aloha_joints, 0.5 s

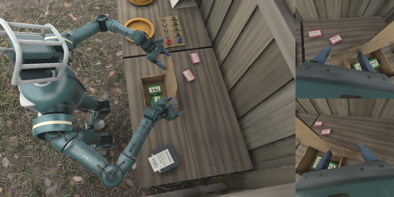R joints 81 47 -75 99 63 -55 -151, 615 -149 182, 67 35 -65, 46 -89 0, 84. L joints 73 41 -63 98 57 -62 -152, 620 127 184, 68 -35 -65, -46 -89 0, 84. Torso joints 363. Base. Camera 406 -508 1171, 7 39 -92, 99 -16 0
[1.275, 0.713, -1.103, 1.714, 1.002, -1.078, -2.658, 0.76, 1.420, 0.813, -1.306, 1.735, 1.103, -0.961, -2.628, 0.76, 0.363, 0.000, 0.000, 0.000]

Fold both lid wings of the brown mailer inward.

[1.281, 0.618, -1.153, 1.860, 0.695, -1.364, -2.184, 0.76, 1.424, 0.725, -1.334, 1.893, 0.785, -1.254, -2.117, 0.76, 0.363, 0.000, 0.000, 0.000]
